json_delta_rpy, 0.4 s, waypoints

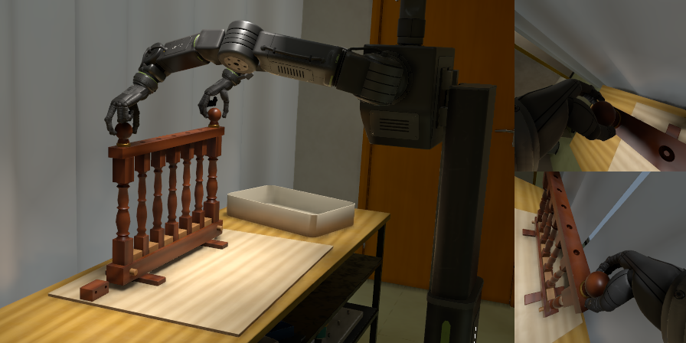R 708 -239 420, -1 0 -100, 74 67 0, 46, tips 12 10 105, 20 68 105, 5 69 105, -8 34 56, -18 33 50. L 703 256 421, -1 0 -100, -46 -89 0, 46, tips 13 -10 105, 20 -68 106, 6 -69 105, -8 -34 56, -18 -33 50. Base. Camera -314 1682 658, 40 -90 -19, -91 -42 4

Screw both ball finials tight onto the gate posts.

{"right": {"position": {"x": -0.4, "y": 0.0, "z": 0.6}, "rotation": {"roll": -0.5, "pitch": 0.0, "yaw": -16.7}, "grip": 0.49, "thumb": {"thumb_x": 0.0, "thumb_y": 3.3, "thumb_z": 0.0}, "index": {"index_x": 0.1, "index_y": -0.5, "index_z": 0.0}, "middle": {"middle_x": 0.8, "middle_y": -2.6, "middle_z": 0.1}, "little": {"little_x": 0.2, "little_y": 0.0, "little_z": 0.1}}, "left": {"position": {"x": 0.6, "y": 0.3, "z": 0.2}, "rotation": {"roll": 0.1, "pitch": 0.0, "yaw": -16.7}, "grip": 0.49, "thumb": {"thumb_x": 0.0, "thumb_y": -0.6, "thumb_z": 0.0}, "index": {"index_x": 0.0, "index_y": 8.6, "index_z": 0.0}, "middle": {"middle_x": 0.0, "middle_y": 1.4, "middle_z": 0.1}, "ring": {"ring_x": -0.1, "ring_y": -0.1, "ring_z": -0.4}, "little": {"little_x": 0.3, "little_y": 0.0, "little_z": 0.0}}}
